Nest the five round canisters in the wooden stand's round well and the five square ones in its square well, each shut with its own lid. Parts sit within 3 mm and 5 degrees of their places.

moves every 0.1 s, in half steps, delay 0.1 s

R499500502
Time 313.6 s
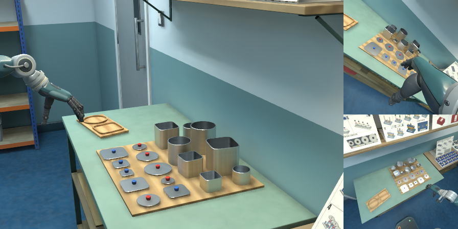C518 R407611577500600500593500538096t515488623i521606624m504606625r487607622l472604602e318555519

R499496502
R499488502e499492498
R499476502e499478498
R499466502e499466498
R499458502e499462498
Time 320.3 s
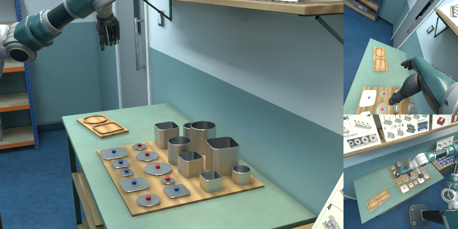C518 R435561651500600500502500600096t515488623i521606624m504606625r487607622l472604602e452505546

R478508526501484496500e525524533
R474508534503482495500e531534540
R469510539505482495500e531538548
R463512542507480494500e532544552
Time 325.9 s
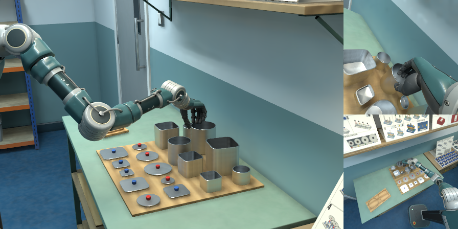C518 R518636637514597521555474580024t515527624i521566626m504566625r488567622l472569609e440603550

hold
hold
R500510500
R504524499501498498500
R504538499
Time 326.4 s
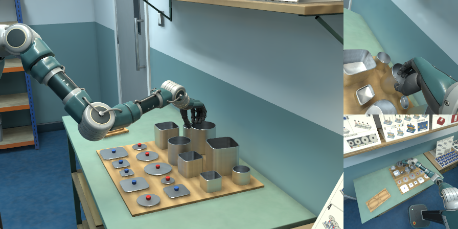C518 R518637637514597521555474580024t515527624i521566626m504566625r488567622l472569609e440604550

R502546499
R500542500
R498530501
R496516501
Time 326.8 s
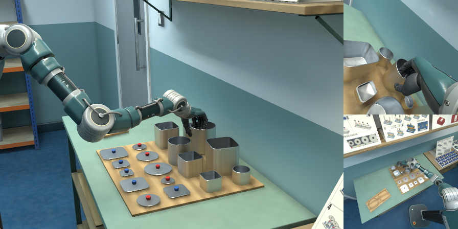C518 R520646637515596522554473580024t515527624i521566626m504566625r488567622l472569609e439605552

hold
hold
R498498499
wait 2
Rt500505500i500494500m500495500r500495500l500495500
hold
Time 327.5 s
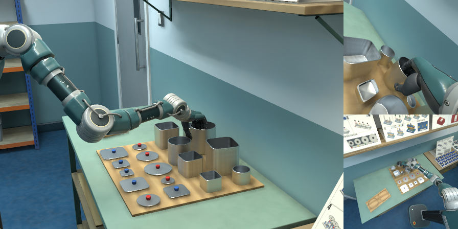C518 R519648637515596522554473580024t515527624i521566626m504566625r488567622l472569609e438606552

Rt500505500i500494500m500495500r500495500l500494500
Rt500505500i500493500m500495500r500495500l500494500
Rt500505500i500498500m500495500r500495500l500499500
Rt500505500i500500499m500495500r500494500
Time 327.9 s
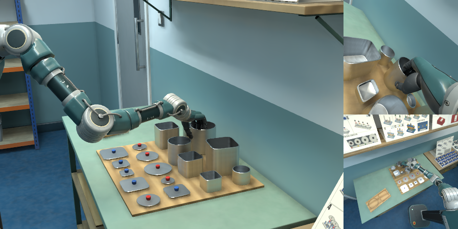C518 R519648637515596522554473580012t515533625i521560626m504560626r488561622l472563610e438606552

Rt500505500m500494500r500494500
Rt500505500m500494500r500494500
Rt500505500
Rt500501499m500499499r500499499l500499500
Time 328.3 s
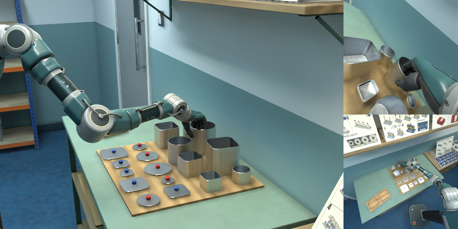C518 R519648637515596522554473580003t515539625i521560625m504553626r487554622l473563610e438606552

Rt501511495i500494498m500497497r500497499l500498499
Rt502521490i499488496m500494496r501496498
Rr501497499
Rt501517493r501497499
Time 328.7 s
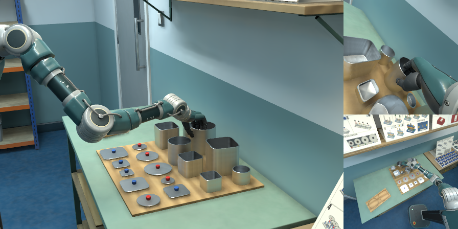C518 R519648637515596522554473580000t516542623i521558625m504552625r488552622l472562609e438606552

Rm501495498
hold
hold
hold
R498496499
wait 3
R498486499
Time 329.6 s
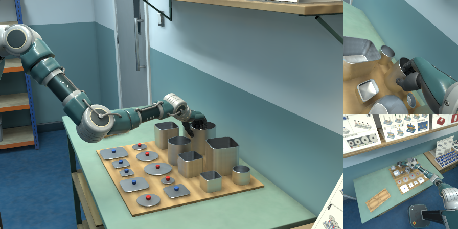C518 R519648637515596522554473580000t516542623i520558625m504551625r488552622l472562609e438606552

R498478499
R498474501
R496476501
R496482499t500518493r500497498
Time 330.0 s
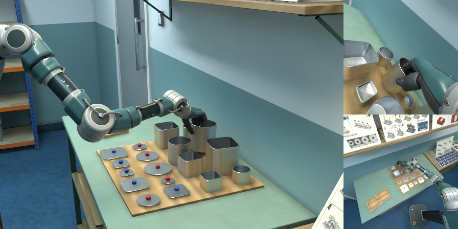C518 R520644637515596522554474580000t516542623i520558625m504551625r488552622l472562609e439605552

R498490499t500520491i500488495m500495497r500496498
Rt501523489i500486495m500494497
Rt501524488i500486494
hold
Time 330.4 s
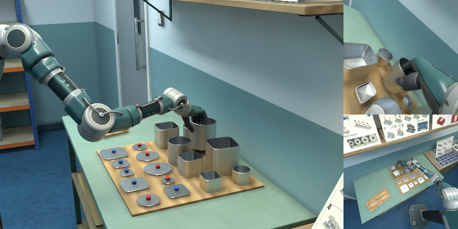C518 R519643637515596522554474580000t516542623i521558625m504551625r487551622l472562609e439605551

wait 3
R496498499
Rt500523489
hold
hold
R498484499
R498466499501498498500
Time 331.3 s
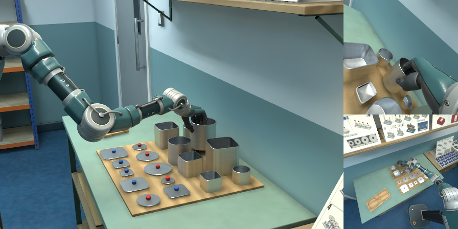C518 R519643637515596522554474580000t516543623i521558625m504551625r487551622l472562609e439605551

R498442499501496498500
R496428499500496500500
R484420510500496500500
R467428523500494500500t499523489
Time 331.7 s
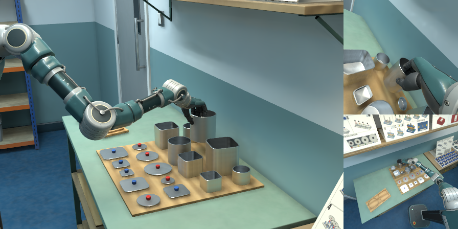C518 R519632637515596522552473581000t516543623i521558625m504551625r487551622l472562609e441602549

R443450542502492499500
R423476555502492499500
R411492562500490500500
R410496567501490498500
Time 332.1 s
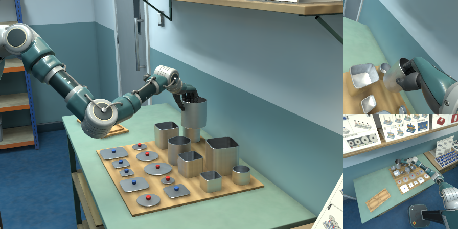C518 R508622645514596524548473583000t516543623i521558625m504551625r487551622l472562609e442601549

R410498567501490498500
R408498567502490499500
R407496565502488499500t498522489
R407496565502488499500
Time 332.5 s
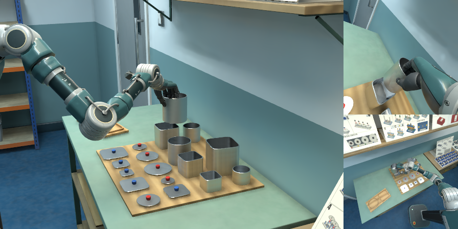C518 R489622660513596525542472587000t516543623i521558625m504551625r487551622l472562609e440605554

R409498565500488500500
R409498565500488500500
R410496567502486499500
R407496565502486499500
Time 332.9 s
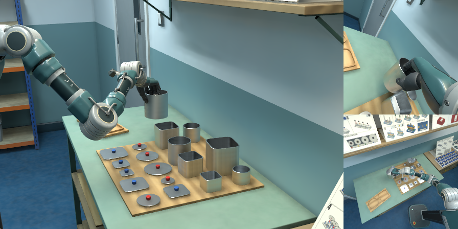C518 R470622674510596526534472590000t516542623i521558625m504551625r487551622l472562609e439608563

R407496565502488499500
R407496565502488499500
R409498565504486499500
R409498563502488499500
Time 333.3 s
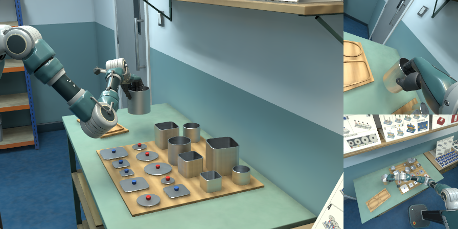C518 R450622689508596527525472593000t516542623i521558625m504551625r487551622l472562609e437611576

R409496563502488499500
R407496565502488499500
R407496565502488499500
R407496563502488499500
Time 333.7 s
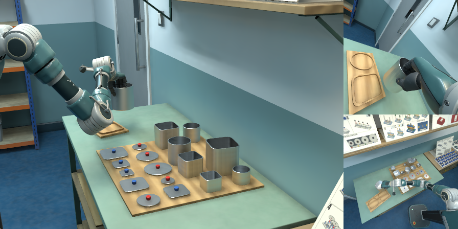C518 R431623703506596528517471594000t516542623i521558625m504551625r487551622l472562609e431614590

R409496563502490499500t497522490l501499500
R409498563502490499500
R409498563504490499500
R414506559504490499500
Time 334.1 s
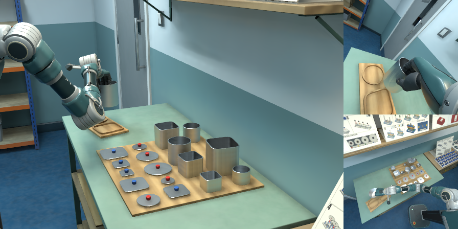C518 R412623718504596529509471595000t515542623i521558625m504551625r487551622l473562609e421615606

R431528547502492499500
R452552531502494499500
R476570512502494499500
R494574500
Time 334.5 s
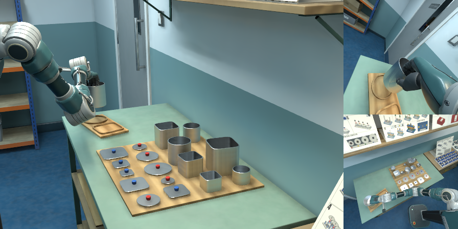C518 R397629729502596529503471596000t515542623i521558625m503551625r487552622l473562609e412615614

R501558496502496499500r501495498l499499500
R499536496
R498518499
Rl500498500
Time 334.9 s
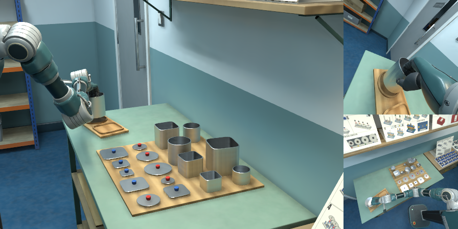C518 R396642729501595530500470595000t515542623i521558625m504551625r488551622l472561609e411617611

hold
R499496496
Rl500497499
hold
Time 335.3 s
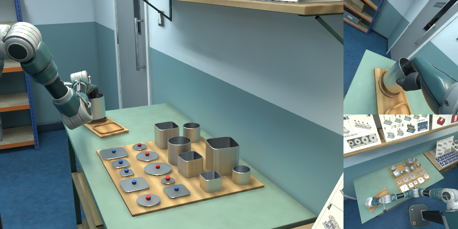C518 R396643729501595530500470595000t515542623i521558625m504551625r488551622l472561609e410617611

hold
hold
R498500499500500500500
R498504499498500501500
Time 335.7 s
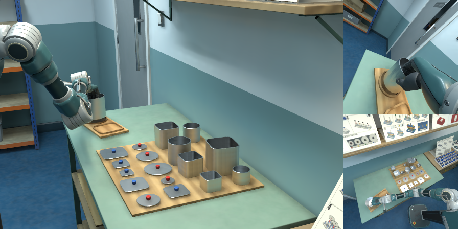C518 R396643729501595530500470595000t516542624i521558625m504551625r488551622l472559609e410617611

R496508499
R498508499
R497508497
R497508497
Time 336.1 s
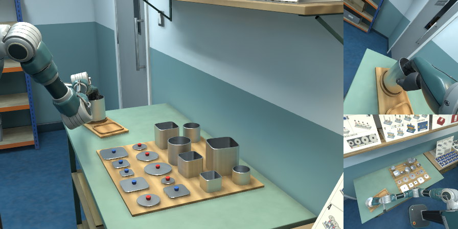C518 R396645729501596529500471596000t516542624i521558625m504551625r488551622l472559609e410617612

R497508497
R498508499
R498506499
hold
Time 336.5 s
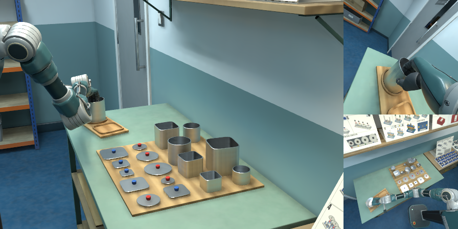C518 R396647729501596529500471596000t516542624i521558625m504551625r488551622l472559609e410617611

hold
R499498496
hold
Rt496521490i500486494m501495498
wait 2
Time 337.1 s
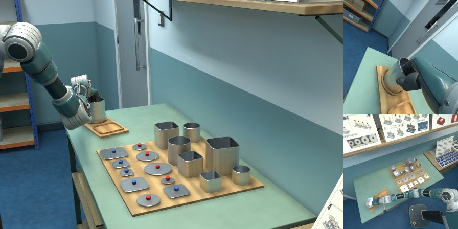C518 R396648729501596529500471596000t515542624i521558625m504551625r488551622l473559609e410617611

hold
R499500498
hold
R498498499
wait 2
R499498496
hold
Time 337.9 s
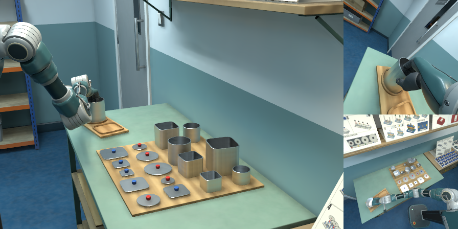C518 R396648729501596529500471596000t516542624i522558625m504551625r488551622l473560609e410617611

hold
Rt497518492i499488495m500497498r500497498
R499498498500502500500t498508497i499495498m500499499r500499499l500499500
Rt500499500i500501500m500501500r500501500l500501500
R498498499t500499500m500501500
